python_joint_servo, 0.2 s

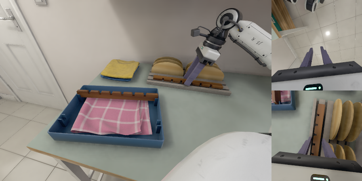R joints 129 97 -104 97 -83 103 -36, 363 -534 36, 21 16 -97, 62 -79 1, 48. L joints 132 78 -102 116 -74 102 70, 384 360 94, 19 -4 -98, -49 86 -14, 34. Torso joints 131. Base. Head -37 38. Camera 139 -52 333, 63 -47 -61, -60 -80 0
right.servo_j([2.245, 1.700, -1.807, 1.685, -1.443, 1.795, -0.622])
right.gripper.move(0.048)
left.servo_j([2.302, 1.359, -1.779, 2.028, -1.293, 1.776, 1.224])
left.gripper.move(0.034)
torso.move(0.131)
base.move(0.000, 0.000, 0.000)
head.move(-0.644, 0.662)

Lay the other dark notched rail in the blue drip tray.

right.servo_j([2.243, 1.698, -1.808, 1.682, -1.441, 1.796, -0.623])
right.gripper.move(0.008)
